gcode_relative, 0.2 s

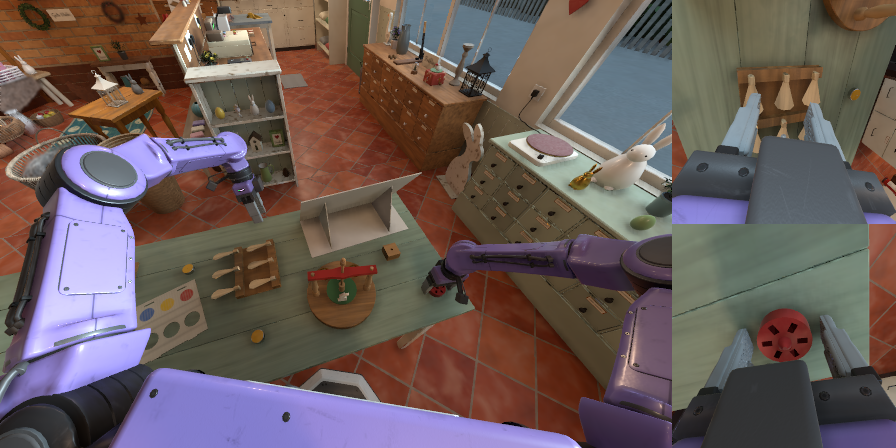R 476 -291 796, 0 0 -100, 29 -96 0, 76. L 565 319 983, -28 -25 -93, -90 -25 34, 50. Base. Camera 125 10 1530, 62 8 -78, 13 -99 0

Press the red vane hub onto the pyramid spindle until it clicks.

T1 G91 G1 X-0.4 Y0.0 Z0.5 A0.0 B0.0 C0.0 S36.1
